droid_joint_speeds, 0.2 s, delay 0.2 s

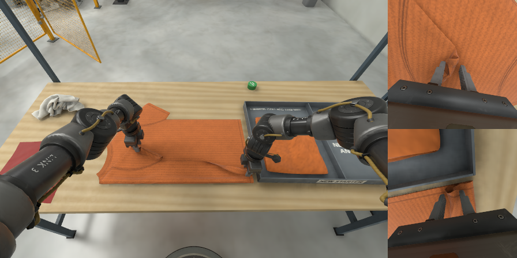R joints 71 23 -121 76 -49 -9 54, 502 -238 27, 0 0 -100, -100 -1 0, 33. L joints 65 3 -129 17 -51 26 33, 626 270 29, 0 0 -100, 100 1 0, 33. Torso joints 916. Base. Head 0 52. Camera 126 0 805, 62 0 -79, 0 -100 0

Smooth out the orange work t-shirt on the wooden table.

[0.00, -0.02, 0.00, -0.06, 0.00, 0.03, -0.03, 0.64, 0.00, -0.02, -0.11, -0.02, 0.06, 0.08, 0.08, 0.63, 0.000, 0.000, 0.000, 0.00, 0.00, 0.00]
